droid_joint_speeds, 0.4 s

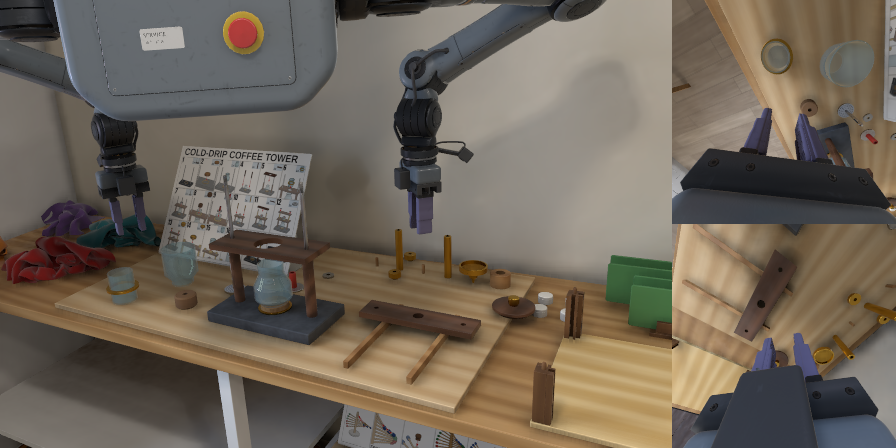R joints 86 63 -122 127 -61 -21 43, 300 -299 203, -1 1 -100, 97 25 -1, 28. L joints 83 55 -112 110 -65 -12 -9, 398 299 204, -1 0 -100, 49 -87 -1, 35. Torso joints 658. Base. Camera -848 -170 611, 94 3 -33, 1 -100 -7

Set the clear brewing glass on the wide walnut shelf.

[0.01, 0.00, -0.01, 0.00, 0.00, 0.00, 0.00, 0.70, 0.01, 0.00, 0.00, 0.00, 0.00, 0.00, 0.00, 0.63, -0.088, 0.000, 0.000, 0.000]
